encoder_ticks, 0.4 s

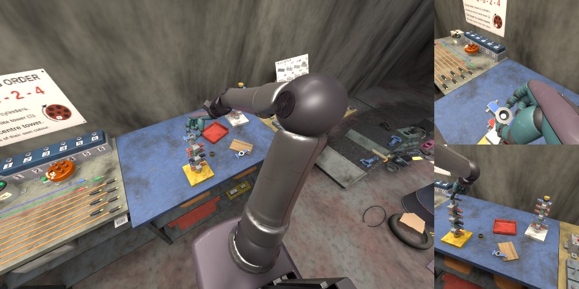R joints 38 22 32 100 41 55 -55, 507 69 1154, -27 42 -87, 84 54 0, 12, tips 16 28 124, 15 66 125, 6 44 70, -10 40 62, -21 39 56. Torso joints 754. Base. Head -19 48. Camera 16 127 1638, 63 -22 -75, -33 -94 0
2484,2303,2416,3185,2517,2675,1428,12,16,28,124,15,66,125,6,44,70,-10,40,62,-21,39,56,754,0,0,2048,1826,2597

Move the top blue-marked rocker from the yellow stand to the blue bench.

2477,2322,2391,3050,2472,2768,1514,0,18,49,118,19,44,118,7,44,66,-10,40,58,-21,39,53,754,0,0,2048,1828,2597
